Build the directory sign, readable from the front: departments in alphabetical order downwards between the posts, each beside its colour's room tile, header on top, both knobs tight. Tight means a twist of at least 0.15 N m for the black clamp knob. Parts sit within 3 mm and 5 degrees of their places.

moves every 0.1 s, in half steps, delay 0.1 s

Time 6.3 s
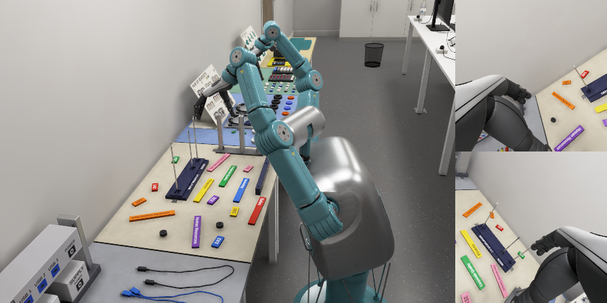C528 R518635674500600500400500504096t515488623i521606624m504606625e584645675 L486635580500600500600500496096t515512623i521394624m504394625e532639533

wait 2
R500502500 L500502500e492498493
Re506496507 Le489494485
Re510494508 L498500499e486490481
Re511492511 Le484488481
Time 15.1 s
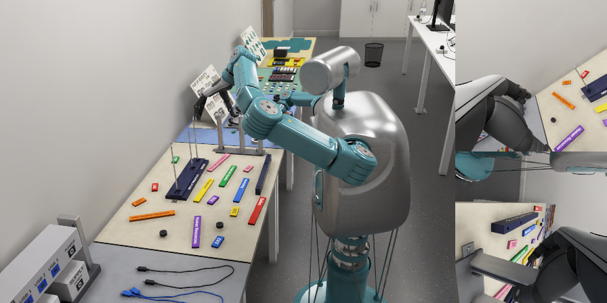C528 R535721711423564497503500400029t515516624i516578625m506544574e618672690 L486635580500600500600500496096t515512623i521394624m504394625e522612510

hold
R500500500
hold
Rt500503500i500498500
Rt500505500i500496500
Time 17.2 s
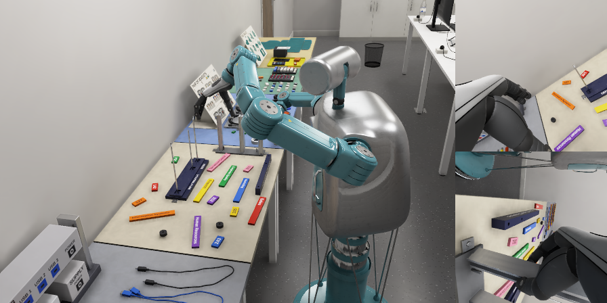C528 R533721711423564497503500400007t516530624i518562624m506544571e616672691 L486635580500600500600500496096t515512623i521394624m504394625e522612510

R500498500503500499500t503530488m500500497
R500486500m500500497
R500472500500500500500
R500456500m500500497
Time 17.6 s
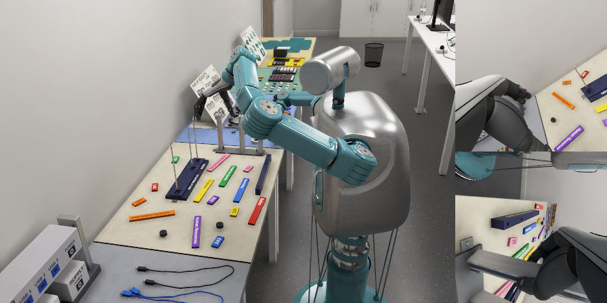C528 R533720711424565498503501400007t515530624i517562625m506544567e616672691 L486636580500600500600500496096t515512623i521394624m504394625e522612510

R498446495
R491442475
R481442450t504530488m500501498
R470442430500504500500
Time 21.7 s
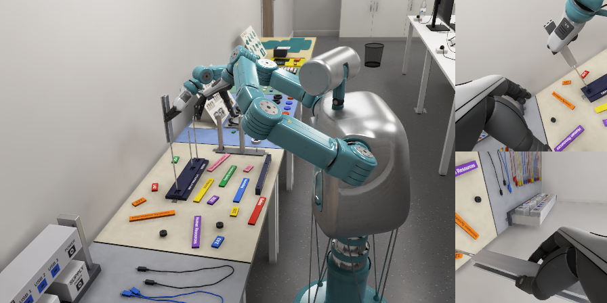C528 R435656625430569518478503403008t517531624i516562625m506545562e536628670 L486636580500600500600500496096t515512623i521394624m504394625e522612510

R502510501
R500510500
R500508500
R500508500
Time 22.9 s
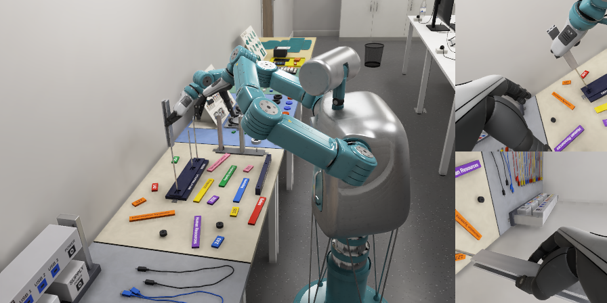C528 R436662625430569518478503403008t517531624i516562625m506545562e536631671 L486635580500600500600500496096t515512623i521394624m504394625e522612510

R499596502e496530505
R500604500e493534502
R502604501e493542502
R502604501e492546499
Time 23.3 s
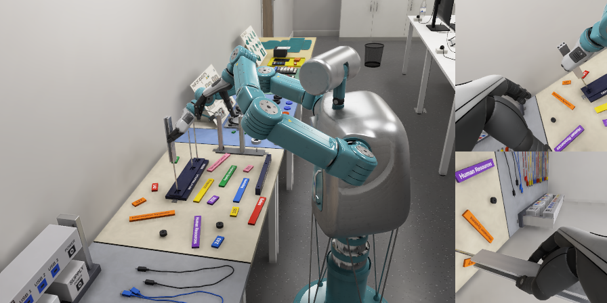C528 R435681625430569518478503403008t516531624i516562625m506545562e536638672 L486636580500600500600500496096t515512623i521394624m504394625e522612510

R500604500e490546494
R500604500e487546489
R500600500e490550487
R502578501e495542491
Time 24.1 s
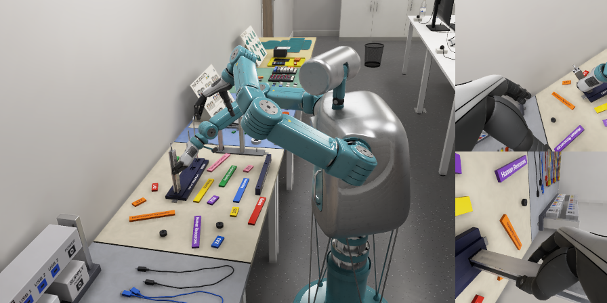C528 R436717625430569518478503403008t516531624i516562625m506545562e532655669 L486635580500600500600500496096t515512623i521394624m504394625e522612510

R499510502e499506497
Re500504500
hold
hold
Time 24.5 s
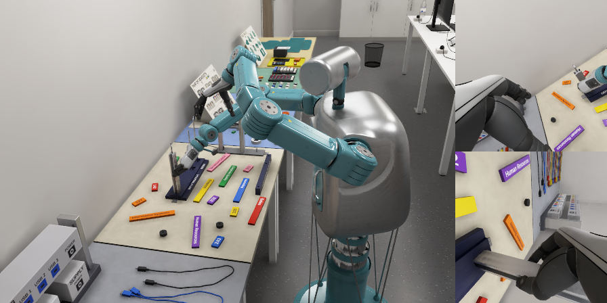C528 R435719625430569518478503403008t516531624i516562625m506545562e532657668 L486636580500600500600500496096t515512623i521394624m504394625e522612510

hold
R500498500
R500496500
R500492500
R500490500
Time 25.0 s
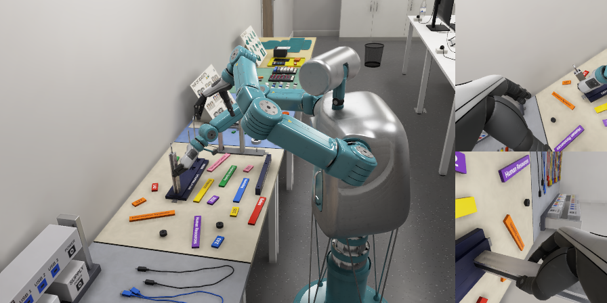C528 R436719624430569518478503403008t516531624i516562625m506545562e532657669 L486636580500600500600500496096t515512623i521394624m504394625e522612510

R500494500
R499502502
R499506502
R502506501
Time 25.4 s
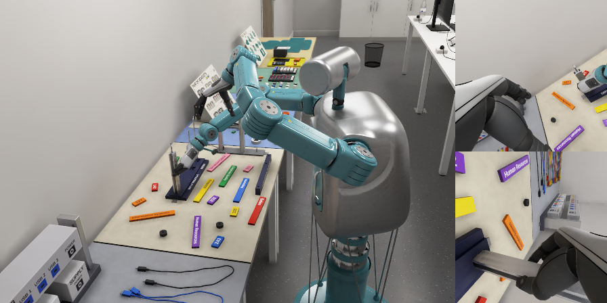C528 R436719625430569518478503403008t516531624i516562625m506545562e532657669 L486635580500600500600500496096t515512623i521394624m504394625e522612510

R500504500
R500504500
hold
hold
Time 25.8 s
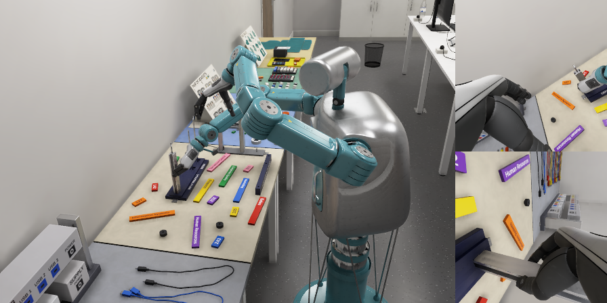C528 R436719624430569518478503403008t516531624i516562625m506545562e532657669 L486635580500600500600500496096t515512623i521394624m504394625e522612510

R501500503
R501496503503498499500
R500492500503496499500
R500490500
R499494502
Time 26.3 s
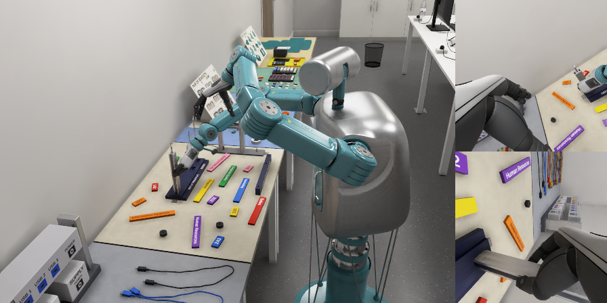C528 R436719624430569517479504402008t516531624i516562625m506545562e533657669 L486636580500600500600500496096t515512623i521394624m504394625e522612510

R499500502
R500504500
R500506500
R500506500
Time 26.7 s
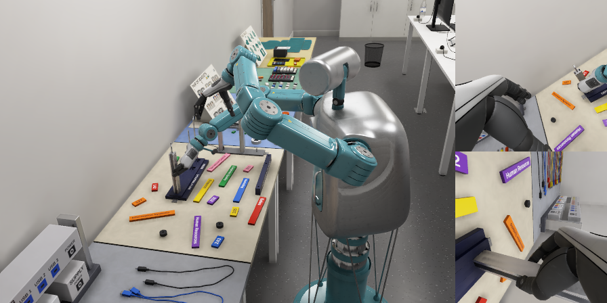C528 R436719625430569517480504402008t516531624i516562625m506545562e533658669 L486635580500600500600500496096t515512623i521394624m504394625e522612510

R502504501
R502506501
hold
hold
R500500500500502500500
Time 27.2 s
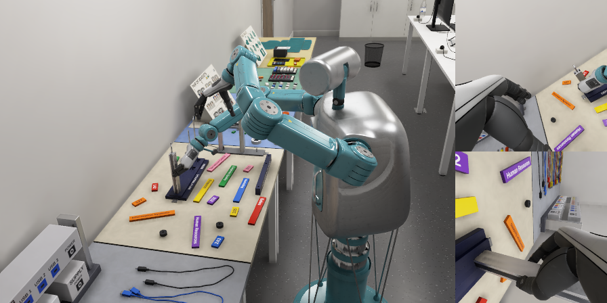C528 R436719625429569517479504402008t516531624i516562625m506545562e533658669 L486635580500600500600500496096t515512623i521394624m504394625e522612510

R500496500500506500500e491474494
R500492500500510500500e490464492
R500490500502510501500e492470493
R500494500
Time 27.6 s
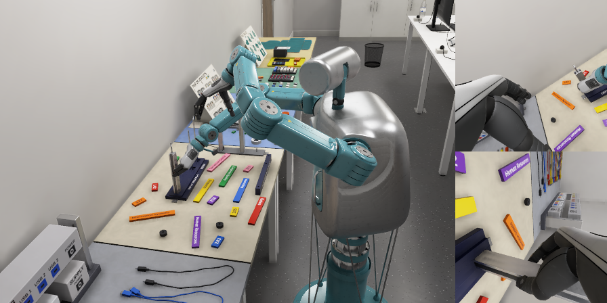C528 R436719625430569520475503403008t516531624i516562625m506545562e532654668 L486636580500600500600500496096t515512623i521394624m504394625e522612510

R500500500
R499504502
R499506502
R499506502
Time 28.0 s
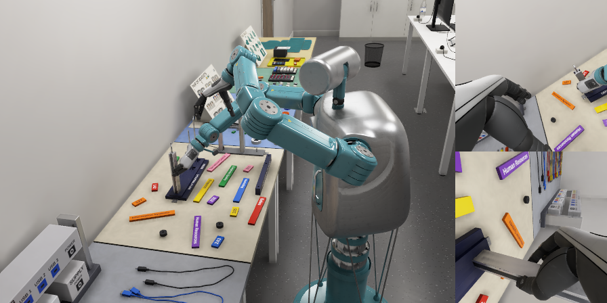C528 R436719624431569522474504404008t516531624i516562625m506545562e531653667 L486636580500600500600500496096t515512623i521394624m504394625e522612510

R499504502
hold
R499504502
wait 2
R499500502501498498500
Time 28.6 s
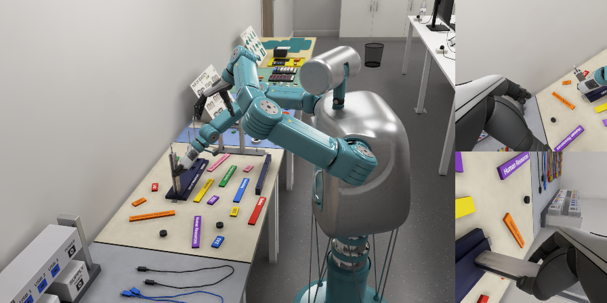C528 R436719624430568521474503404008t515531624i516562625m506545562e531653667 L486635580500600500600500496096t515512623i521394624m504394625e522612510

R499496504501494498500
R499492504501492498500
R499490502502494501500
R499494502501496503500
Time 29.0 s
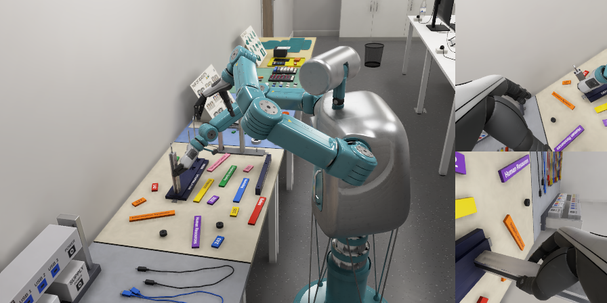C528 R436719625430569518478504403008t516531624i516562625m506545562e532655668 L486636580500600500600500496096t515512623i521394624m504394625e522612510

hold
R499504502
R500506500
R500506500
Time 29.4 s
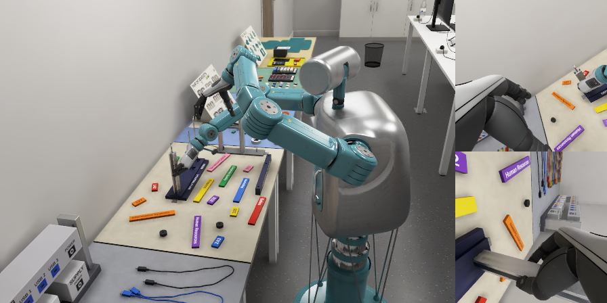C528 R436719625430569518479503402008t516531624i516562625m506545562e532657669 L486635580500600500600500496096t515512623i521394624m504394625e522612510

R500504500
R500504500
R500504500501500498500
hold
hold
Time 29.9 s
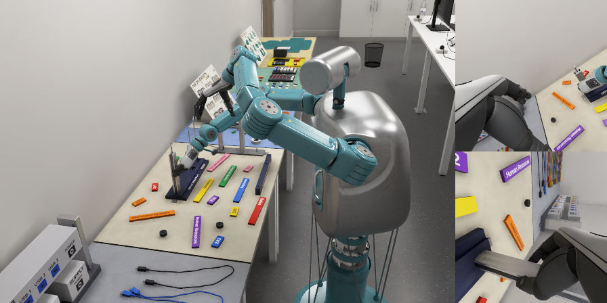C528 R435719625430569518479503402008t516531624i516562625m506545562e532657668 L486635580500600500600500496096t515512623i521394624m504394625e522612510

Rt502523491i504479492
R499500502t500508498i501492498
Rt500499500i499500500
R502502501t499499500i499501500
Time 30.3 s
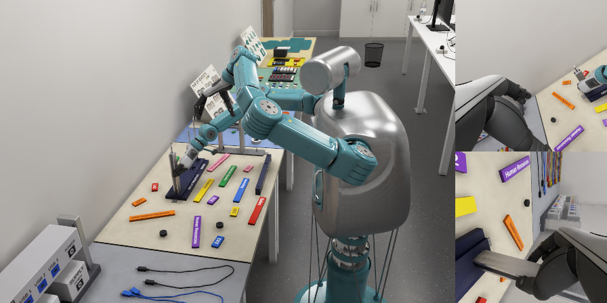C528 R435719624430569518479503402009t517530624i518562625m506545562e532657668 L486635580500600500600500496096t515512623i521394624m504394625e522612510

R510496497t500499500i500502500
R521492495t500498500i500502500
R536490491t500494500i500505500m500499502
R546488488t500490500i500509500m500498506
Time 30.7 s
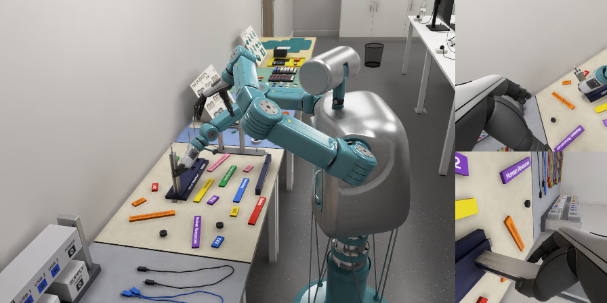C528 R437719624430569518479504402015t516527624i516568625m506545562e533655669 L486636580500600500600500496096t515512623i521394624m504394625e522612510

R540488490t500491500i500510500m500498507
R529494492t499495500i499505500m500499507
R515496495t500499500m500500506
hold
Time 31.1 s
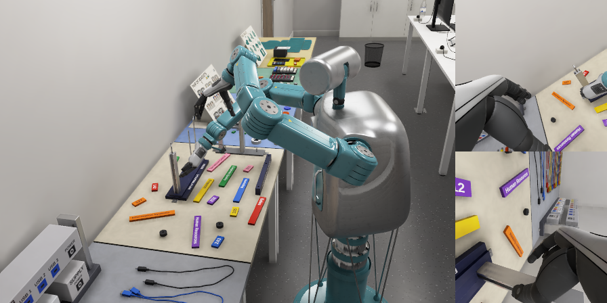C528 R445717622430569518479504402027t515517624i516577625m506543570e536652674 L486635580500600500600500496096t515512623i521394624m504394625e522612510

Rt500501500
Rm500500501
hold
hold
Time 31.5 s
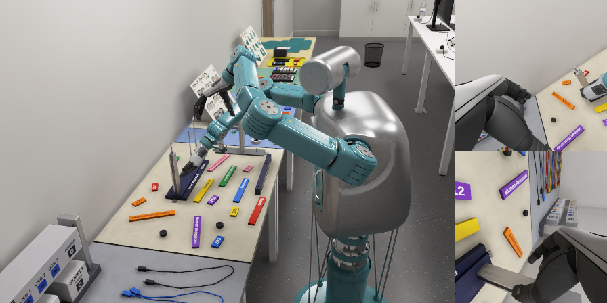C528 R446716622430569518479504402026t515518624i515576625m506543573e537652674 L486635580500600500600500496096t515512623i521394624m504394625e522612510

hold
R524502516t500498500i500502500
R550504531
R575506549499500502500i500501500
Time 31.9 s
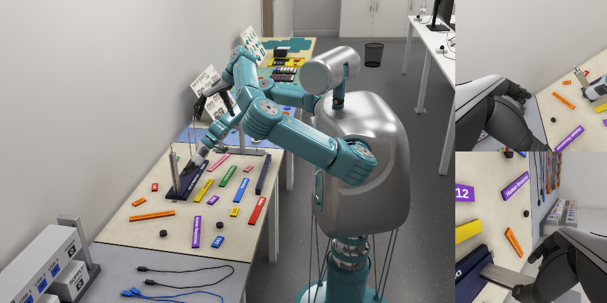C528 R449717624430569518479504402027t515517624i515577625m506543574e538652676 L486636580500600500600500496096t515512623i521394624m504394625e522612510

R587506558500500504500
R594508563502500507500
R593508565502500507500
R591506570501500509500
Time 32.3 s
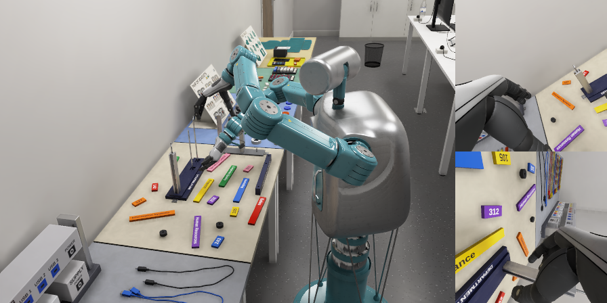C528 R467718637427566519478504402029t515516624i515577625m506543574e556656689 L486636580500600500600500496096t515512623i521394624m504394625e522612510

R588504571501500509500
R587504575502500512500
R583504578501500513500
R580506581500500515500
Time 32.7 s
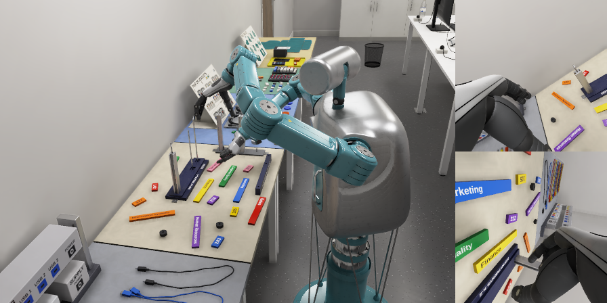C528 R486718653422560519478503402029t515516624i515577625m506543574e580654697 L486635580500600500600500496096t515512623i521394624m504394625e522612510

R577504582502500516500
R573502587503500519500
R569502592503500519500
R564502594503500519500
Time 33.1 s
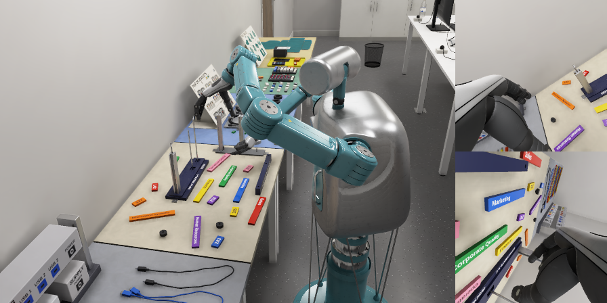C528 R502718671415549520478502402029t515516624i515577625m506543574e600650698 L486635580500600500600500496096t515512623i521394624m504394625e522612510

R559502596502500518500
R553502600502500516500
R548504603502500516500
R542506605501502513500
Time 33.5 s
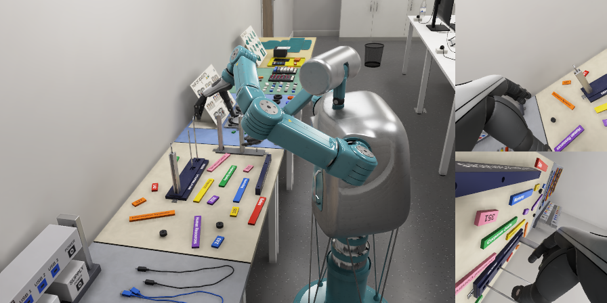C528 R514718692410538521478501402029t515516624i515577625m506543574e610646696 L486635580500600500600500496096t515512623i521394624m504394625e522612510

R534506604502502512500
R522506591502500507500
R513506570500500504500
R505504541
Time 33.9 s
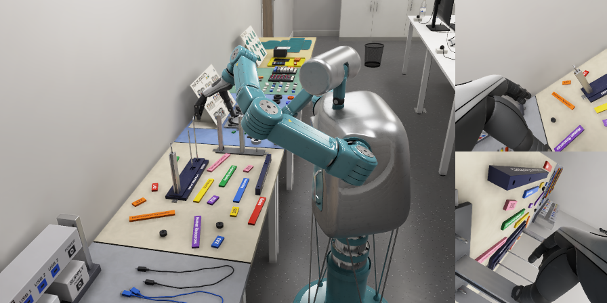C528 R521719712407531521478500402029t515516624i515577625m506543574e606648697 L486635580500600500600500496096t515512623i521394624m504394625e522612510

hold
hold
hold
R488502502
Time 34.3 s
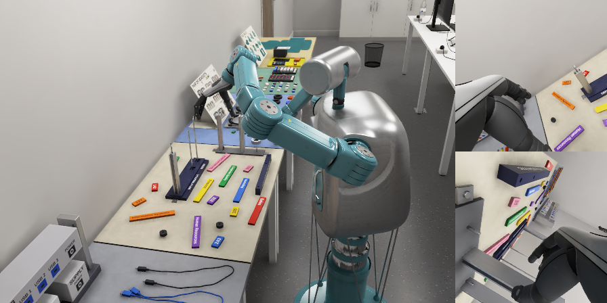C528 R521720716407531521478500403029t515516624i515577625m506543574e604649698 L486635580500600500600500496096t515512623i521394624m504394625e522612510

R476506506500502500500
R465508508500504500500
R458508507501504498500
R463506507503504499500
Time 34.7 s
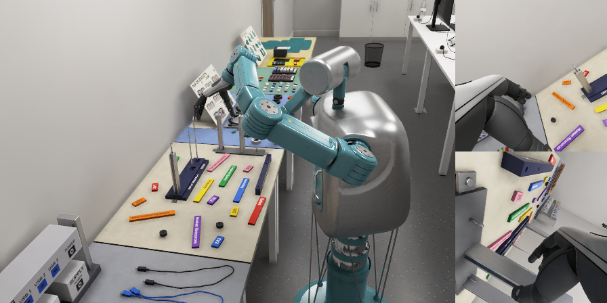C528 R516721717408531523476500403029t515516624i515577625m506543574e600651698 L486635580500600500600500496096t515512623i521394624m504394625e522612510

R472506506
R483504504
hold
hold
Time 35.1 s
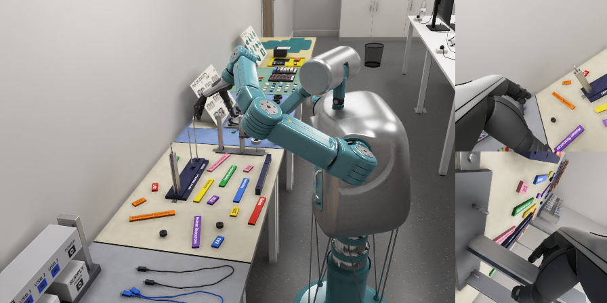C528 R510722718408531524475501403029t515516624i515577625m506543574e596652698 L486635580500600500600500496096t515512623i521394624m504394625e522612510

hold
Rt500505500i500495500
hold
Rt500505500i500495500
Rt500504500i500495500
